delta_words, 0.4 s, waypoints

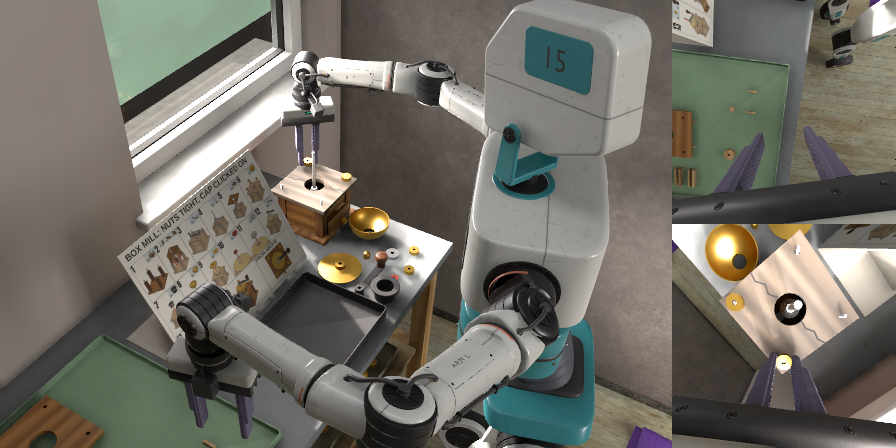R -69 1081 1522, 0 100 0, -98 0 -19, 23. L -174 988 673, 0 100 0, 96 0 -27, 64. Base. Camera 1215, 0 65 76, 100 0 0

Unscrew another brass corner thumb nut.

R right 0 ccw 43 open 15 B500500500
